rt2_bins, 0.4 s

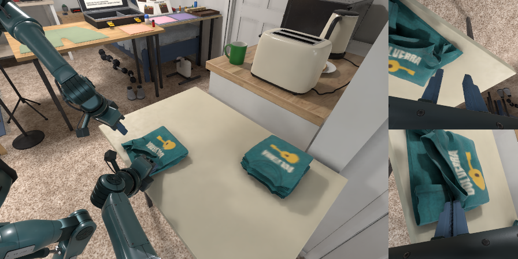R 457 -75 29, 73 38 -57, 64 -6 77, 3. L 434 92 93, 35 13 -93, -34 94 0, 35. Base. Camera 287 -451 553, 50 55 -67, 75 -66 3

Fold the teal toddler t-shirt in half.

0 128 128 128 128 128 128 250 127 127 121 128 129 110 142 128 128 128
